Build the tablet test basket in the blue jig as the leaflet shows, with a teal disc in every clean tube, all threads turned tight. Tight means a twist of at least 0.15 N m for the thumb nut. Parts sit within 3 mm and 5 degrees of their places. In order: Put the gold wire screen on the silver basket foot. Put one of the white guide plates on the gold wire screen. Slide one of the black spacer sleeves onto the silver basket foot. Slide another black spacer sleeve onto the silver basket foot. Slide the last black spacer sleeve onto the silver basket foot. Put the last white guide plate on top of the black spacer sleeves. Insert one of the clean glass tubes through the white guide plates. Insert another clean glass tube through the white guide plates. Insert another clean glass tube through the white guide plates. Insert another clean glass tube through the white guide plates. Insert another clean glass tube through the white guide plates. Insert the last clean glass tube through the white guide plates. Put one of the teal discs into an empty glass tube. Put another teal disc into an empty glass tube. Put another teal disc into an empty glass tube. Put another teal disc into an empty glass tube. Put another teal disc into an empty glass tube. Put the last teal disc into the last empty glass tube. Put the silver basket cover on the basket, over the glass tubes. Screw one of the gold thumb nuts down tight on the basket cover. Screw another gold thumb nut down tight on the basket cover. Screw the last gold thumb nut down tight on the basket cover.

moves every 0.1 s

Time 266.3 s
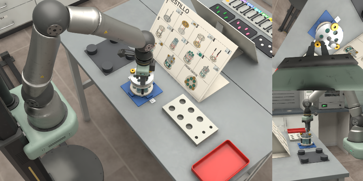C555 R508765451500600500510500600021e442652419

R500504500
R500504500
R501504500500508500500
R500502500500523500500
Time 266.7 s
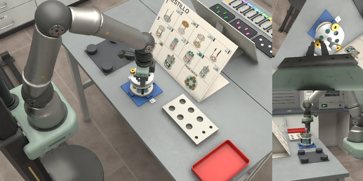C555 R508766451500600500514500599021e443653419

R500501500500536500500
R500501500500545500500
R501501500500549500500
R501501500500550500500
